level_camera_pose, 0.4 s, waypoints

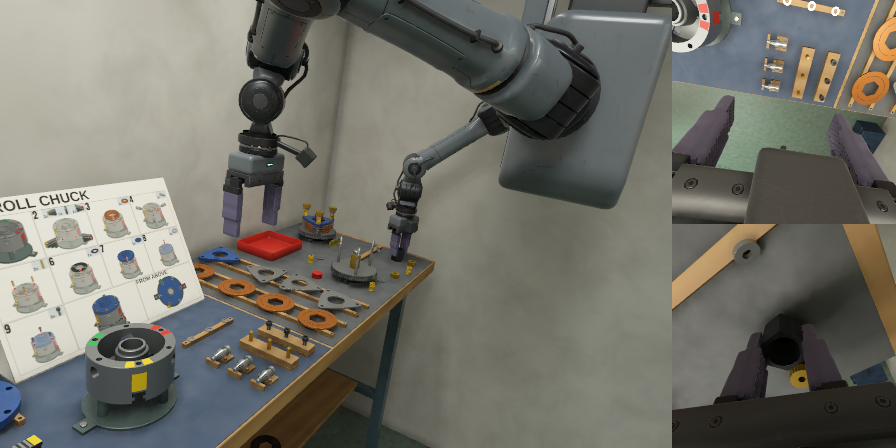R 278 491 1473, 0 100 0, 78 0 62, 36. L -114 246 787, 0 100 0, 48 0 88, 94. Base. Camera 1376, 4 28 96, 99 -14 0
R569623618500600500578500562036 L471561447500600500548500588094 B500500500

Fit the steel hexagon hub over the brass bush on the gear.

R569618618500600500578500562026
